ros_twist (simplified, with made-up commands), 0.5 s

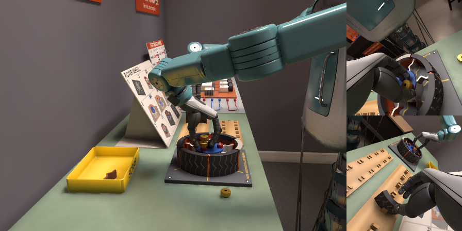R 493 -357 93, 0 0 -100, 1 100 0, 24, tips 15 27 125, 24 66 125, 7 66 125. L 448 81 76, 0 1 -100, 92 39 1, 29, tips 16 -25 125, 24 -69 126, 8 -70 126. Base. Camera 421 887 387, 13 -95 -27, -99 -13 -2

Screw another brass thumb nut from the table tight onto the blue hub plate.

right_twist: {linear: {x: 0.000, y: 0.000, z: 0.000}, angular: {x: 0.00, y: 0.00, z: 0.00}}
right_gripper: {position: 0.024}
right_thumb: {thumb_x: 0.000, thumb_y: 0.000, thumb_z: 0.000}
right_index: {index_x: 0.000, index_y: 0.000, index_z: 0.000}
right_middle: {middle_x: 0.000, middle_y: 0.000, middle_z: 0.000}
left_twist: {linear: {x: -0.001, y: 0.001, z: -0.001}, angular: {x: 0.01, y: 0.00, z: 1.98}}
left_gripper: {position: 0.029}
left_thumb: {thumb_x: 0.000, thumb_y: 0.000, thumb_z: 0.000}
left_index: {index_x: 0.000, index_y: 0.000, index_z: 0.000}
left_middle: {middle_x: 0.000, middle_y: 0.000, middle_z: 0.000}
cmd_vel: {linear: {x: 0.000, y: 0.000}, angular: {z: -0.001}}
